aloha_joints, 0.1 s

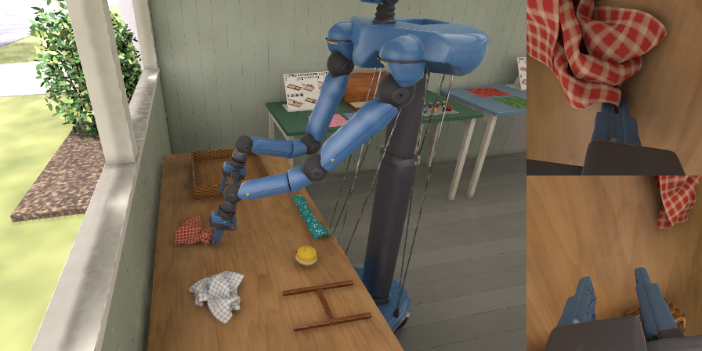R joints -10 15 92 -4 -85 -80, 601 -135 127, 37 0 -93, 93 0 37, 41. L joints -16 35 41 -7 -55 -71, 683 68 22, 38 0 -92, -92 0 -38, 2. Torso joints 753. Base. Camera 730 1223 929, -18 -86 -48, -98 22 -2
[-0.278, 0.608, 0.722, -0.127, -0.954, -1.241, 0.02, -0.182, 0.262, 1.607, -0.067, -1.492, -1.401, 0.44, 0.753, 0.000, 0.000, 0.000]

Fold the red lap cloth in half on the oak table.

[-0.286, 0.536, 0.927, -0.137, -1.054, -1.244, 0.05, -0.182, 0.261, 1.609, -0.068, -1.492, -1.401, 0.44, 0.753, 0.000, 0.000, 0.000]
